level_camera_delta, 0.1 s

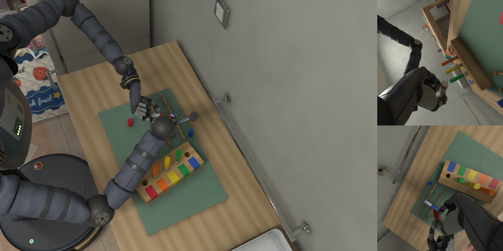R 13 1086 595, -19 47 86, 33 86 -40, 4, tips 15 33 124, 16 60 125, 7 44 67, -10 40 59, -21 40 54. L -24 1107 619, 89 25 -39, 40 0 92, 10, tips 15 -29 124, 16 -64 125, 7 -45 63, -10 -42 56, -22 -41 51. Base. Camera 1302, 8 88 46, 100 -9 0

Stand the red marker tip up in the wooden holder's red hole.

R500500500500500500496t501514495i502486495m500500498r500501498l500500499 L500500500500500500505t500504500i500496500m500502507r500501504l500501503 B500500500
